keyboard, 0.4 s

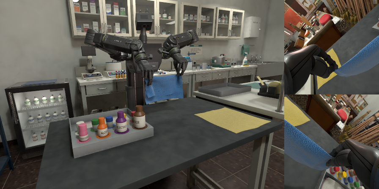R 29 132 793, 0 100 -1, 44 -1 -90, 0, tips 11 33 106, 22 41 105, 6 45 109, -9 36 47, -18 35 43. L 200 104 872, 0 100 -1, -44 1 90, 0, tips 9 -36 101, 19 -35 103, 7 -46 102, -8 -36 47, -18 -35 43. Base. Camera 327, -1 23 97, 100 4 0

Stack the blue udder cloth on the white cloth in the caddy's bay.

R> a1 L> a1 B 1 -65 -0.2
